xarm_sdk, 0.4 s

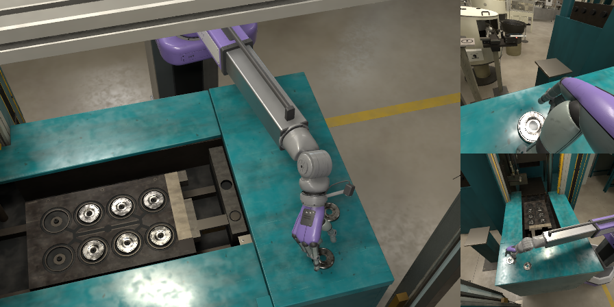R 988 65 177, 35 32 -88, 63 -78 -2, 47, tips 15 2 122, 15 93 121, 6 36 86, -9 32 78, -18 32 70. Base. Camera 1486 -363 1475, -54 19 -82, 32 95 1
arm.set_servo_cartesian([987.8, 64.8, 176.6, -178.4, -28.3, 38.2])
arm.set_gripper_position(431)
arm.move_thumb(15.3, 2.4, 122.4)
arm.move_index(15.1, 93.1, 121.5)
arm.move_middle(5.9, 36.2, 86.5)
arm.move_ring(-8.5, 31.5, 78.0)
arm.move_little(-18.4, 32.0, 70.2)
base.move(0.0, 0.0, 0.0)

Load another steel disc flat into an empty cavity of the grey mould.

arm.set_servo_cartesian([987.3, 62.8, 176.9, -178.2, -28.4, 38.1])
arm.set_gripper_position(432)
arm.move_thumb(15.3, 2.3, 122.4)
arm.move_index(15.1, 93.0, 121.5)
arm.move_middle(5.8, 35.9, 85.9)
arm.move_ring(-8.6, 31.5, 77.6)
arm.move_little(-18.2, 32.2, 70.7)
base.move(0.2, 0.0, 0.0)
